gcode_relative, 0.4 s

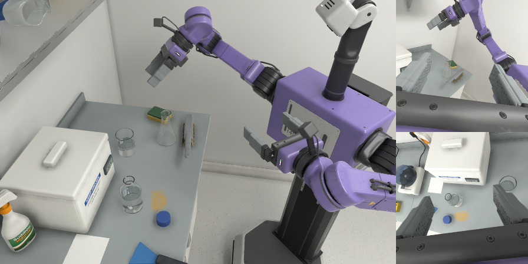R 498 -348 421, 69 -18 -70, -43 -88 -20, 94. L 441 72 479, -17 -98 -7, -98 17 5, 94. Camera 923 433 958, -47 -60 -65, -80 60 3

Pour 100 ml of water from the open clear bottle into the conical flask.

T1 G91 G1 X28.7 Y59.0 Z-68.1 A-6.1 B-1.8 C-4.5 S94.0
